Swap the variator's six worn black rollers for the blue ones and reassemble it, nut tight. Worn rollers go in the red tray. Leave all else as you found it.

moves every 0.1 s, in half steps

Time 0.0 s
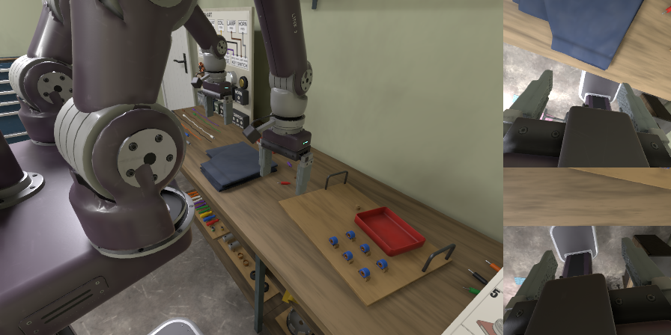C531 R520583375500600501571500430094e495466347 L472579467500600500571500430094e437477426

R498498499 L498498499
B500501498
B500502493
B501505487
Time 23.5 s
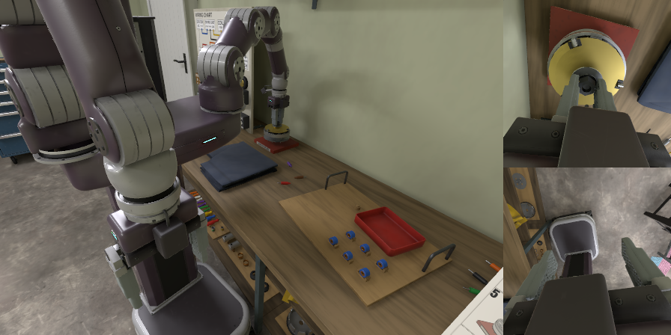C531 R473582312501600500429500429094e445466336 L531611543500600500420500439021e511504498

L498498499
hold
L498498499500476500500
L498498499500436500500
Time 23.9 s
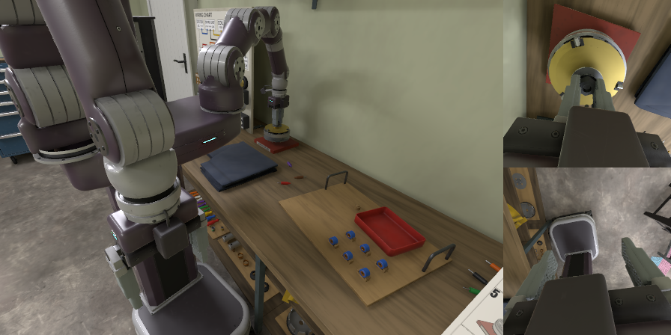C531 R473582312501600500429500429094e445466336 L531611543500600500429500430021e511504498

L498498499500406500500
L498498499500398500500
Re499500502 L498498499500396500500e504496505
L498498499500394500500
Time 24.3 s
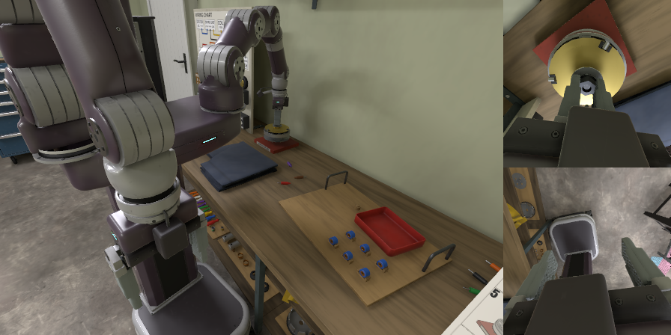C531 R473582312501600500429500429094e445466336 L531611543500600500495500400021e511504498

L498498499500394500500
L498498499500396500500
L498498499500396500500
L498498499500396500500
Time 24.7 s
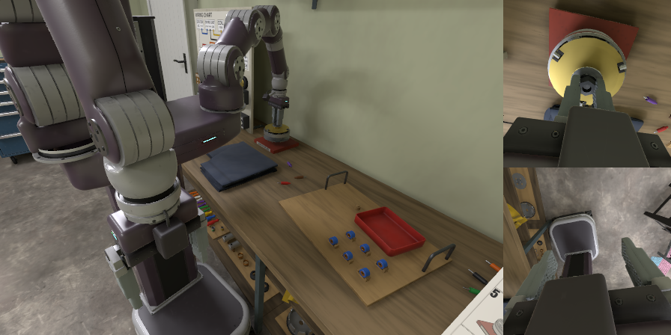C531 R473582312501600500429500429094e445466336 L531611543500600500558500418021e511503499

L498498499500396500500
L498498499500396500500
L498498499500394500500
L498498499500394500500
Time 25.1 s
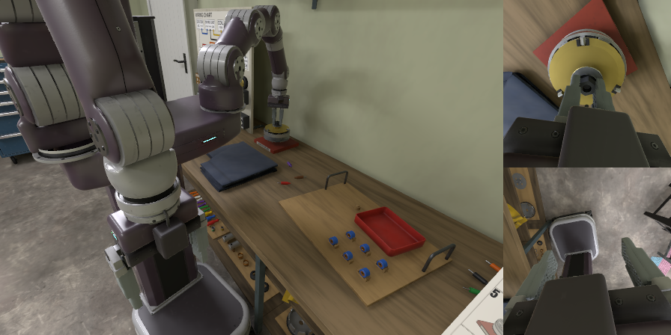C531 R473582312501600500429500429094e445466336 L531611543500600500600500490021e511503499

L498498499500394500500
L498498499500396500500
L498498499500396500500
L498498499500396500500
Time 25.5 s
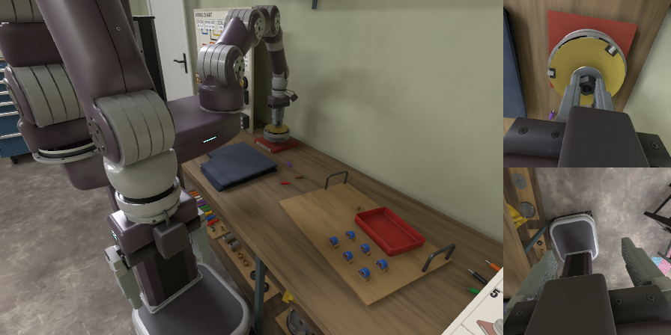C531 R473582312501600500429500429094e445466336 L531611543500600500579500561021e511504498

L498498499500394500500
L498498499500396500500
L497498498500396500500
L497498498500396500500
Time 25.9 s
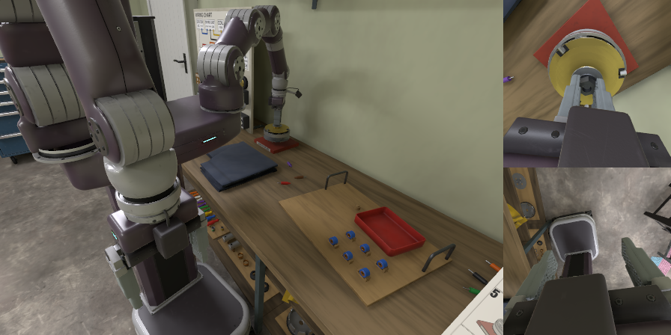C531 R473582312501600500429500429094e445466336 L531611543500600500515500599021e511504498

L497498498500416500500
L497498498500458500500
hold
hold
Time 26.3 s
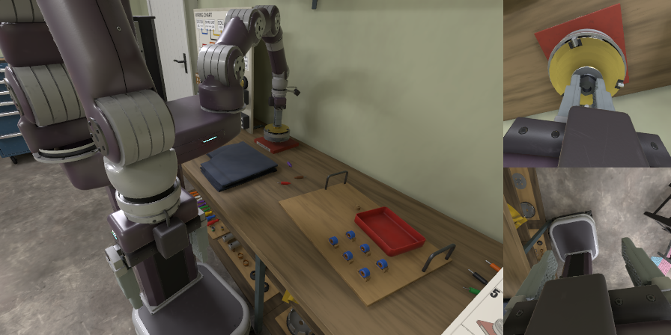C531 R473582312501600500429500429094e445466336 L531611543500600501487500599021e511503498

L497498498500500500512
hold
hold
hold
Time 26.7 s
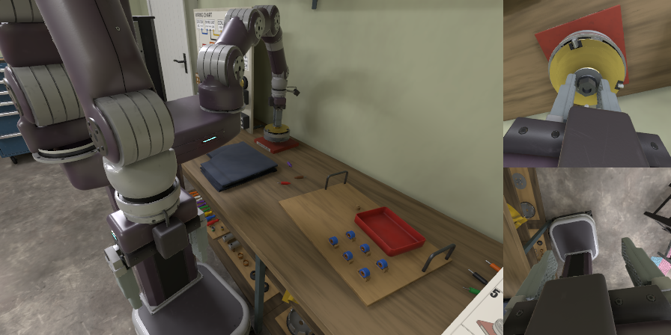C531 R473582312501600500429500429094e445466336 L530611543500600500487500599033e511503498

L500498500500508500500
L500498500500542500500
L498498499500580500500
L500498497500600500500
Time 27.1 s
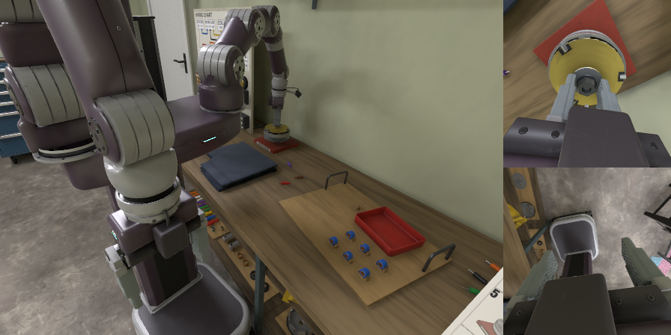C531 R473582312501600500429500429094e445466336 L531611543500600500516500599033e511504498

L500498497500606500500
L498498499500606500500
L498498499500606500500
L498498499500604500500
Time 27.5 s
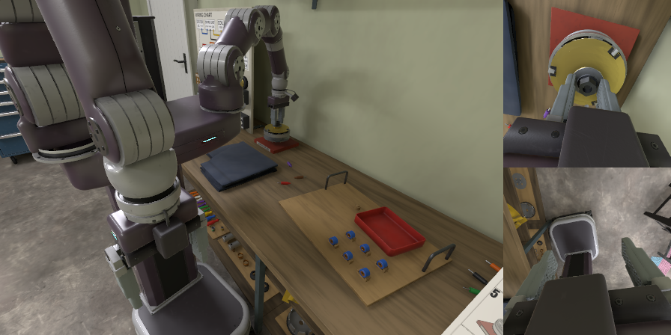C531 R473582312501600500429500429094e445466336 L531611543500600500580500560033e511504498

L500498500500604500500
L500496500500604500500
L498496499500604500500
L498498499500604500500
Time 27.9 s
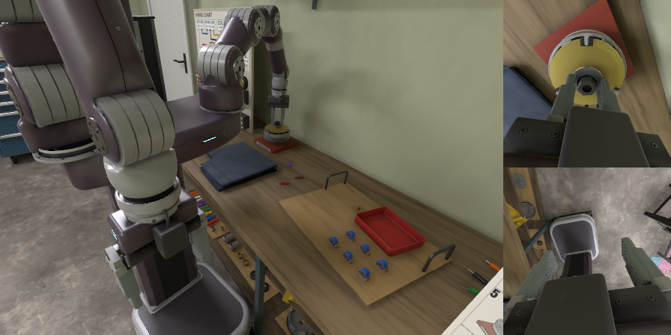C531 R473582312501600500429500429094e445466336 L531611543500600501598500480033e511504498

L498498499500606500500
L500498497500606500500
L500498497500604500500
L498498499500604500500
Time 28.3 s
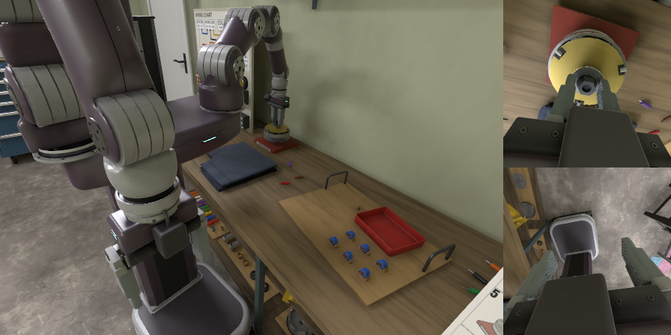C531 R473582312501600500429500429094e445466336 L531611543500600500564500423033e511504498

L498498499500604500500
L498498499500604500500
L500498497500606500500
L500498497500606500500
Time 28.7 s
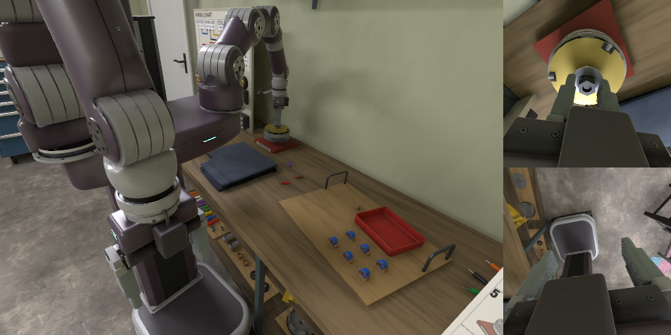C531 R473582312501600500429500429094e445466336 L531611543500600500484500401033e511504498

L498498499500604500500
L498498499500604500500
L498498499500598500500
L498498499500562500500
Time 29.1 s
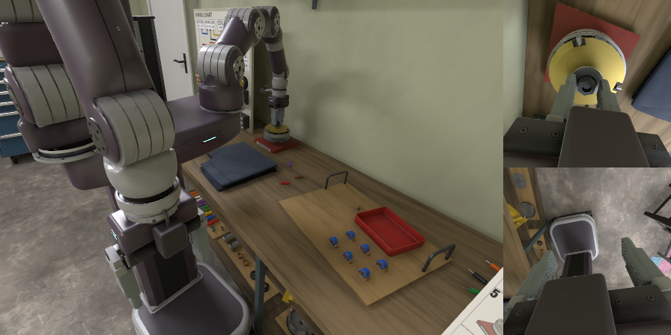C531 R473582312501600500429500429094e445466336 L531611543500600500423500436033e511504498

L498498499500524500500
hold
hold
L500498497501498498467
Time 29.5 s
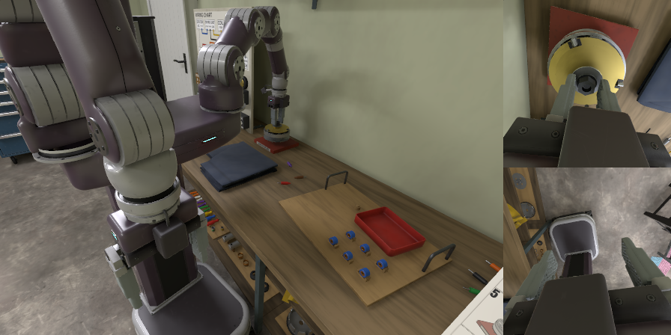C531 R473582312501600500429500429094e445466336 L531611543500600500421500439032e511504498

hold
L498498499500500500500
hold
L498498499500494500500
L498498499500458500500
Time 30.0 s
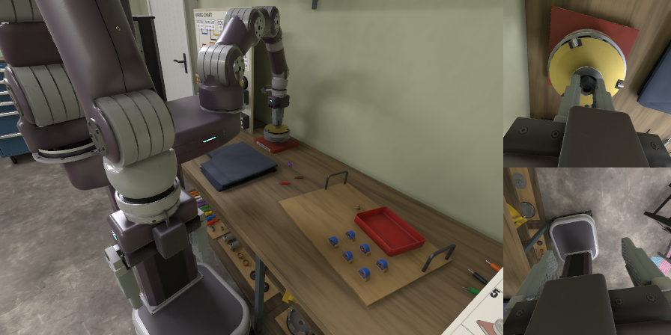C531 R473582312501600500429500429094e445466336 L531611543500600500422500438021e511504498

L498498499500418500500
L498498499500398500500
L498498499500396500500
L498498499500396500500
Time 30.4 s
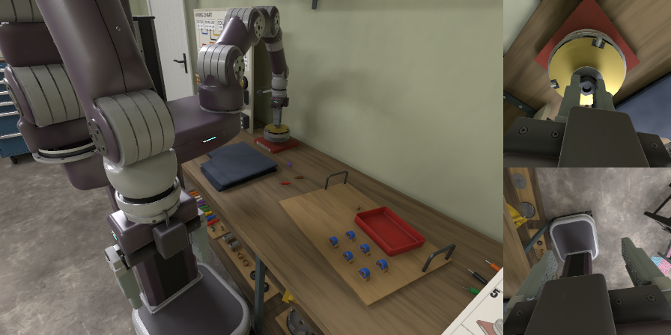C531 R473582312501600500429500429094e445466336 L531611543500600500476500403021e511504498

L498498499500396500500
L498498499499396502500
L498498499499396502500
L498498499500396500500
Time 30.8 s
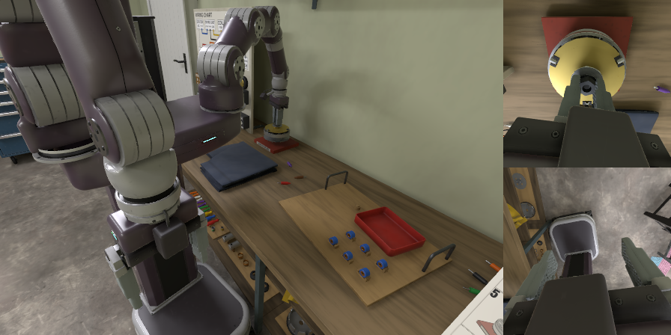C531 R473582312501600500429500429094e445466336 L531611543500600500549500413021e511504498

L498498499500394500500
L498498499500394500500
L498498499500396500500
L498498499500396500500
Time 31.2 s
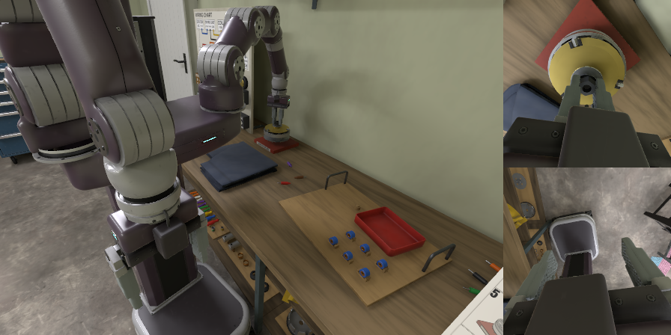C531 R473582312501600500429500429094e445466336 L531611543500600500596500471021e511504498

L498498499500396500500
L498498499500394500500
L498498499500394500500
L498498499499396502500
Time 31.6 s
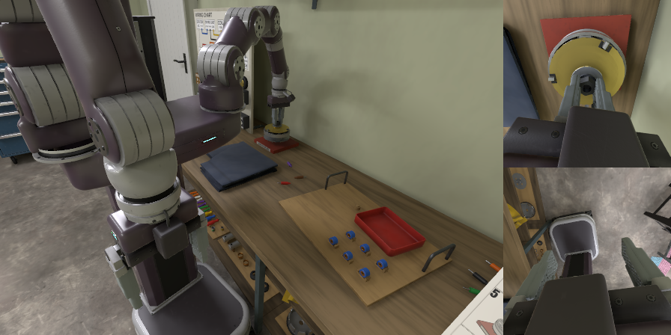C531 R473582312501600500429500429094e445466336 L531611543500600500589500546021e511504498

L498498499499396502500
L498498499500394500500
L497498498500396500500
L497498498500396500500
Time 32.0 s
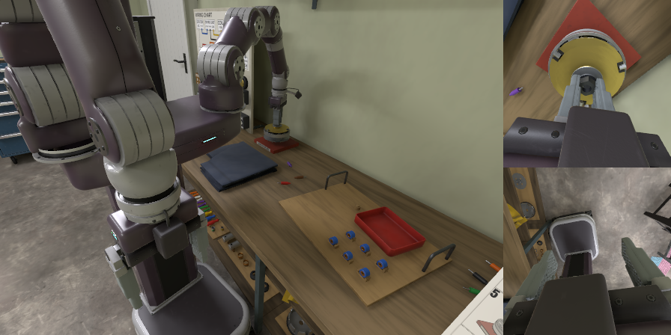C531 R473582312501600500429500429094e445466336 L531611543500600500533500594021e511504498

L497498498500402500500
L497498498500436500500
hold
hold
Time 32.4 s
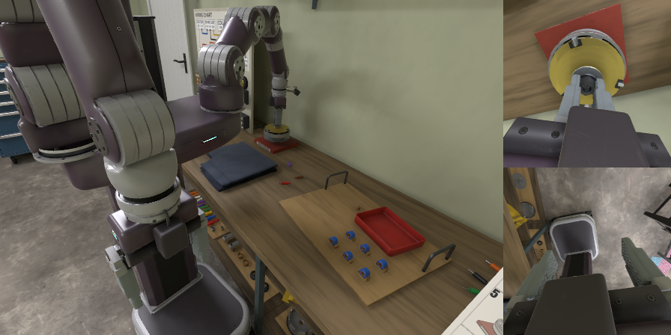C531 R473582312501600500429500429094e445466336 L531611543500600500487500599021e511504498

hold
L497498498500500500512
hold
hold
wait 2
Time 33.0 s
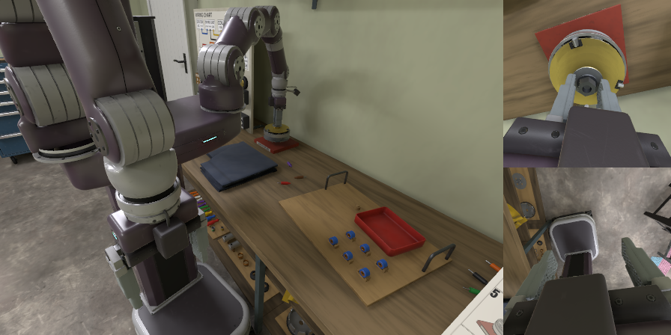C531 R473582312501600500429500429094e445466336 L531611543500600500486500599033e511504498

hold
L500498500500524500500
L500498500500564500500
L498498499500594500500
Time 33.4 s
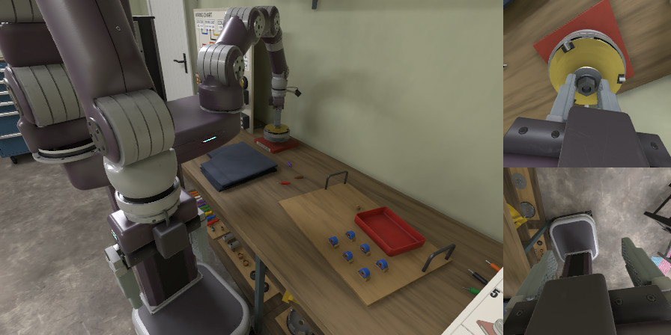C531 R473582312501600500429500429094e445466336 L531611543500600500507500600033e511504498

L498498499500604500500
L500498497500604500500
L500498497500604500500
L498498499500606500500
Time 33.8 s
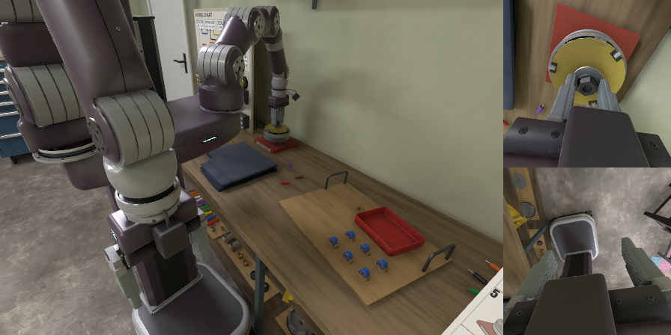C531 R473582312501600500429500429094e445466336 L531611543500600500580500561033e511504498

L498498499500606500500
L498498499500604500500
L498498499500604500500
L498498499500604500500
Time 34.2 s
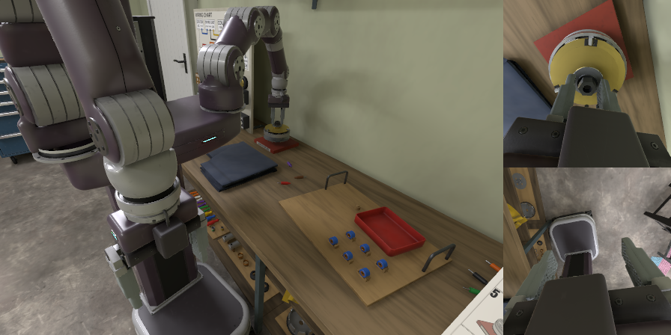C531 R473582312501600500429500429094e445466336 L531611543500600500599500489033e511504498

L500498497500604500500
L500498497500606500500
L498498499500606500500
L498496499500604500500
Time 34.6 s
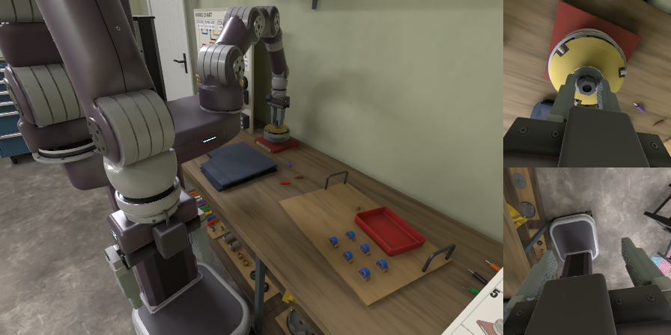C531 R473582312501600500429500429094e445466336 L531611543500600500564500423033e511504498

L498496499500604500500
L498498499500604500500
L500498500500604500500
L500498500500604500500
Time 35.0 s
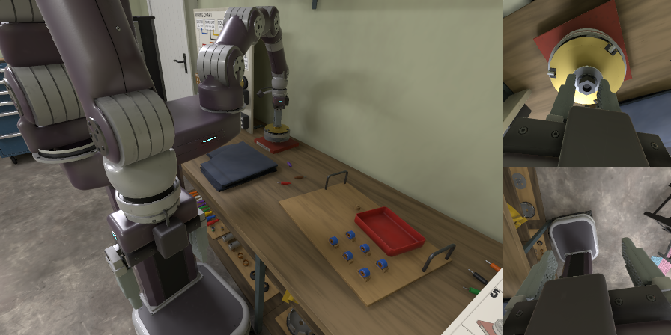C531 R473582312501600500429500429094e445466336 L531611543500600500494500400033e511504498

L500498497500604500500
L500498497500606500500
L498498499500606500500
L498498499500582500500
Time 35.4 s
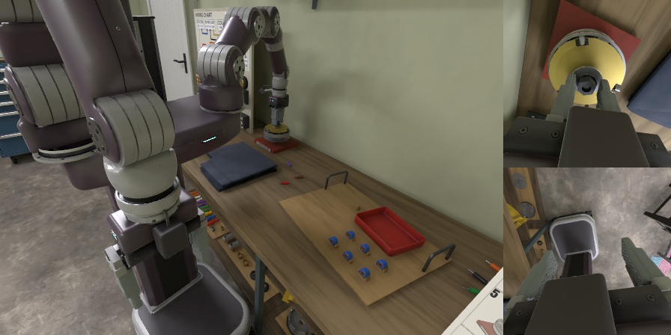C531 R473582312501600500429500429094e445466336 L531611543500600500427500431033e511504498

L498498499501540498500
L498498499501512498500
hold
hold
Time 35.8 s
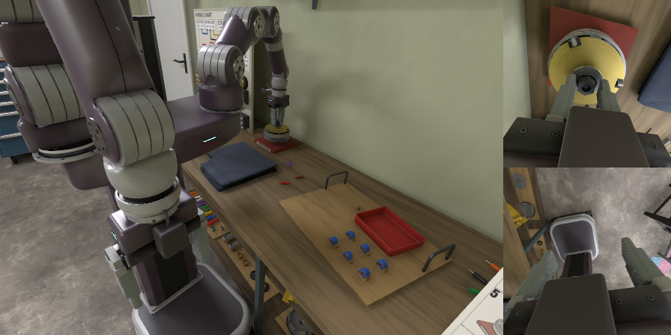C531 R473582312501600500429500429094e445466336 L531611543500600500420500440033e510504498

L500498497500498500500
hold
hold
L498498499500500500467
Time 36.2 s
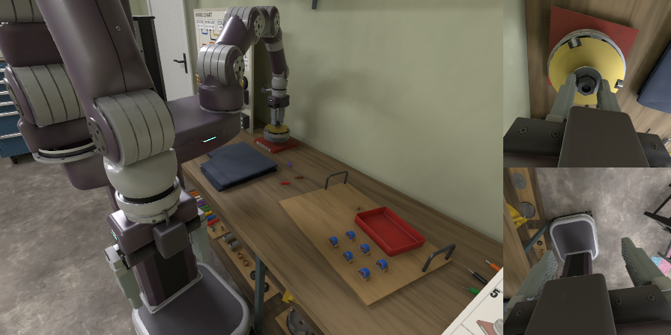C531 R473582312501600500429500429094e445466336 L531611543500600500421500439030e511504498

hold
hold
hold
L498498499500478500500
L498498499500436500500
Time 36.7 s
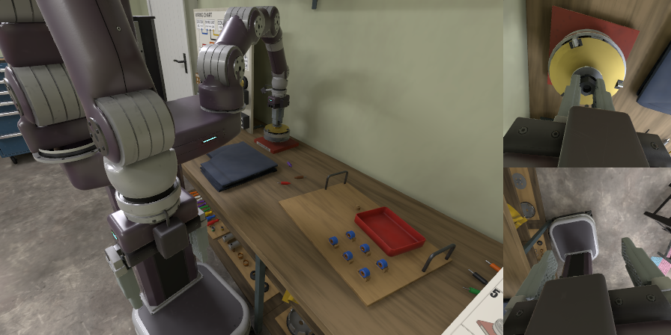C531 R473582312501600500429500429094e445466336 L531611543500600500424500435021e511504498

L498498499500406500500
L498498499500396500500
L498498499500396500500
L498498499500396500500
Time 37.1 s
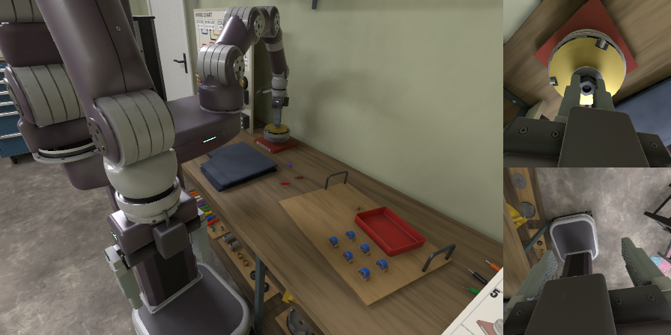C531 R473582312501600500429500429094e445466336 L531611543500600500485500401021e511504498

L498498499500396500500
L498498499500396500500
L498498499500394500500
L498498499500394500500
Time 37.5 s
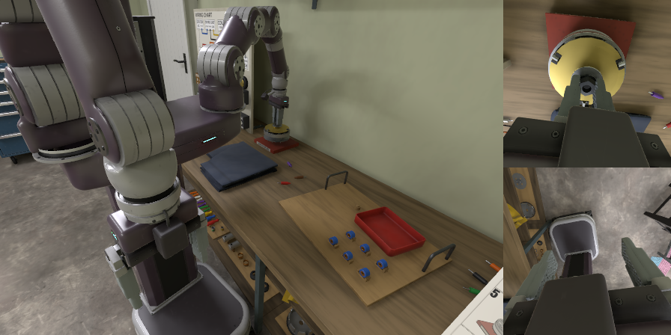C531 R473582312501600500429500429094e445466336 L531611543500600500549500413021e511504498

L498498499500396500500
L498498499500396500500
L498498499500396500500
L498498499500394500500
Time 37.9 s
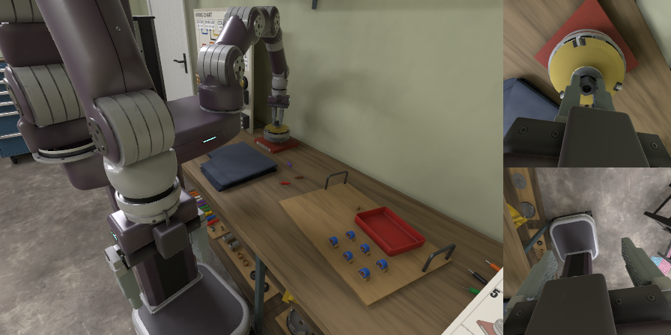C531 R473582312501600500429500429094e445466336 L531611543500600501598500480021e511504498

L498498499500394500500
L498498499500396500500
L498498499500396500500
L498498499500394500500
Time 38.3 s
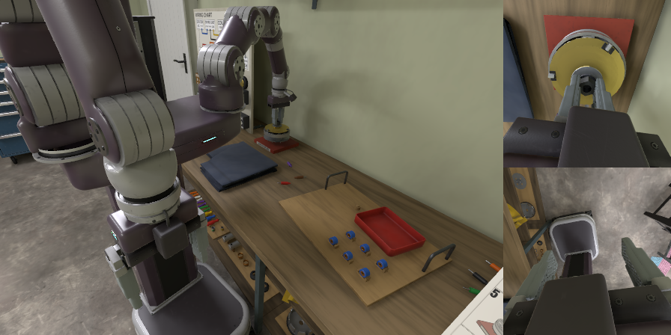C531 R473582312501600500429500429094e445466336 L531611543500600500589500545021e511504498

L498498499500394500500
L498498499500396500500
L498498499500396500500
L498498499500396500500
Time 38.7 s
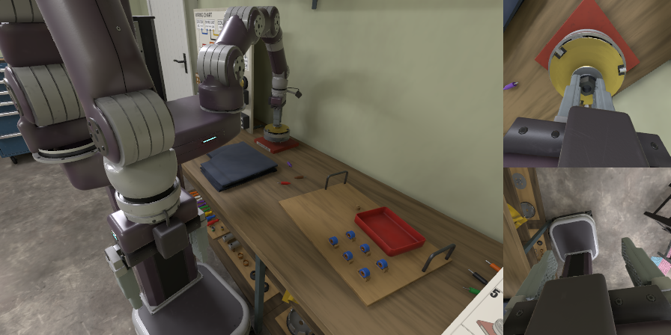C531 R473582312501600500429500429094e445466336 L531611543500600500533500594021e511504498

L498498499500418500500
L498498499500458500500
hold
hold
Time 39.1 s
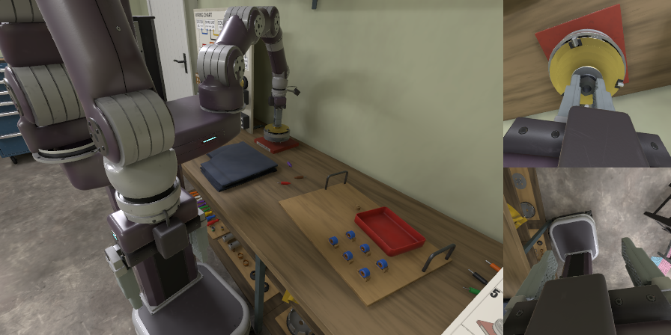C531 R473582312501600500429500429094e445466336 L531611543500600500487500599021e511504498

L498498499500500500512
hold
hold
hold
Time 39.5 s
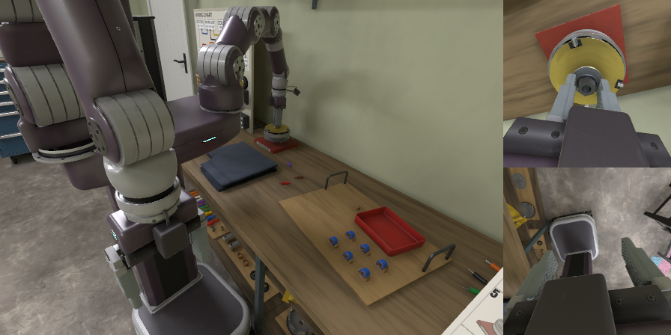C531 R473582312501600500429500429094e445466336 L531611543500600500487500599033e511504498

L498498499500508500500
L498498499500542500500
L498498499500580500500
L500498497500600500500
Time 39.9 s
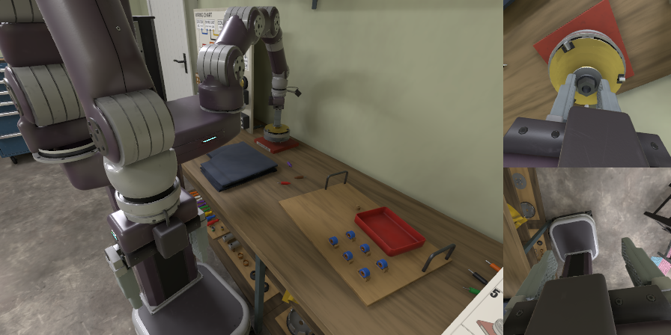C531 R473582312501600500429500429094e445466336 L531611543500600500507500600033e511504498

L500498497500606500500
L498498499500606500500
L498498499498604499500
L498498499498604499500
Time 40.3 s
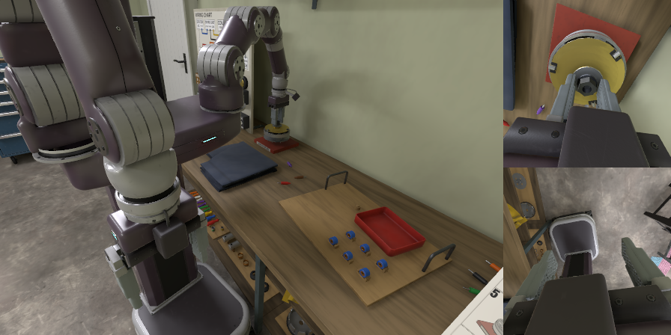C531 R473582312501600500429500429094e445466336 L531611543500600500574500568033e511504498

L498498499500604500500
L498498499500604500500
L500496497500606500500
L498496499500606500500
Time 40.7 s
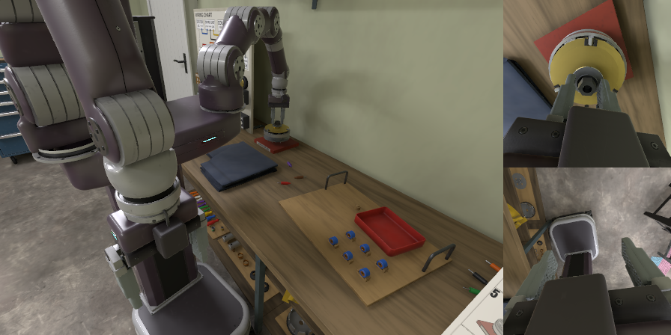C531 R473582312501600500429500429094e445466336 L531611543500600500599500489033e511504498

L498498499500604500500
L498498499500604500500
L498498499500604500500
L498498499500604500500
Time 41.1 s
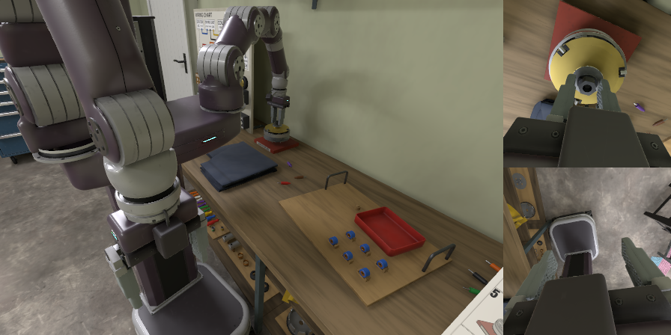C531 R473582312501600500429500429094e445466336 L531610543500600500564500423033e510504498

L500498497500604500500
L500498497500606500500
L498498499500606500500
L498498499500604500500
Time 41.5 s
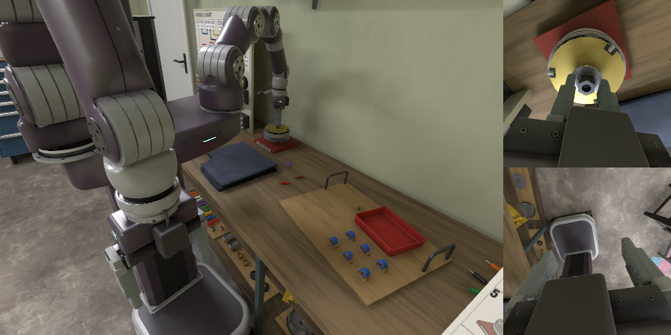C531 R473582312501600500429500429094e445466336 L531611543500600500493500400033e511504498

L500498500500604500500
L500498500500604500500
L498498499500598500500
L500498497500562500500
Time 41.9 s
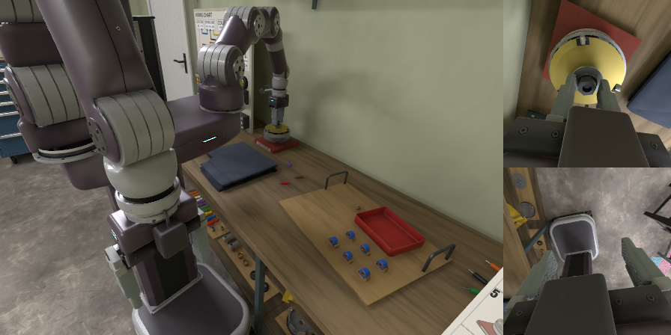C531 R473582312501600500429500429094e445466336 L531611543499600500428500431033e511504498

L500498497500524500500
hold
hold
L498498499501500498467
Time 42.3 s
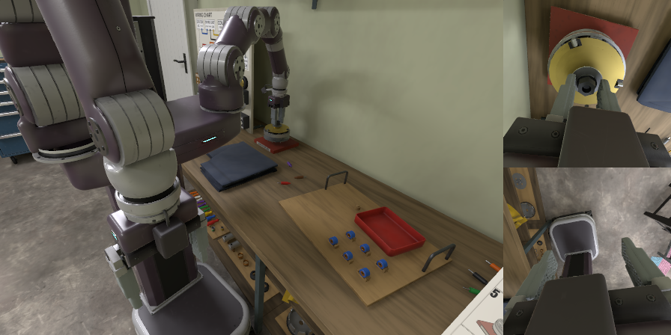C531 R473582312501600500429500429094e445466336 L531611543499600500421500439033e511504498

hold
hold
hold
L498496499500492500500
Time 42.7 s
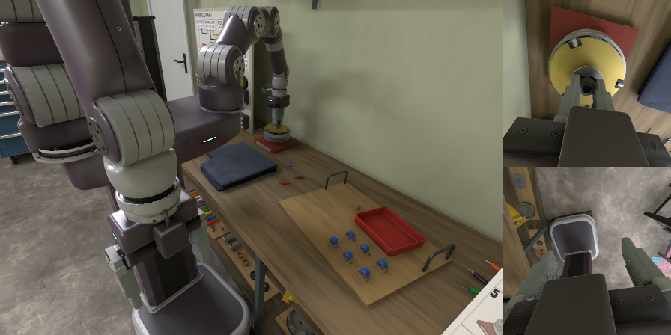C531 R473582312501600500429500429094e445466336 L531611543500600501421500439021e511504497

L498496499500454500500
L498496499500410500500
L498496499500390500500
L498496499500386500500
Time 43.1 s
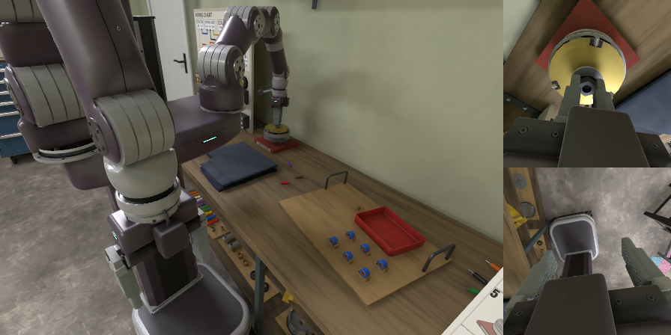C531 R473582312501600500429500429094e445466336 L531611543500600500462500408021e511504497

L498496499500386500500
L498496499500386500500
L498494499500384500500
L498494499500384500500
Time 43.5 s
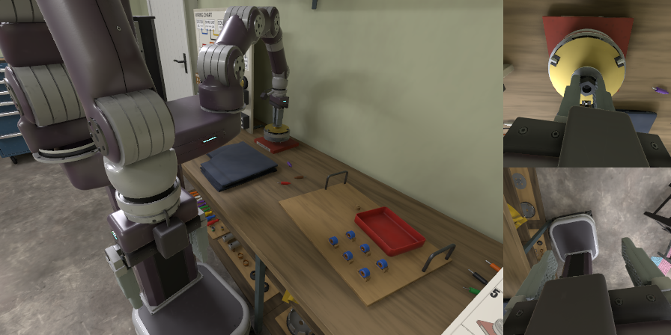C531 R473582312501600500429500429094e445466336 L531611543500600500552500415021e510504497

L498494499500386500500
L498494499500386500500
L498494499500384500500
L498494499500384500500
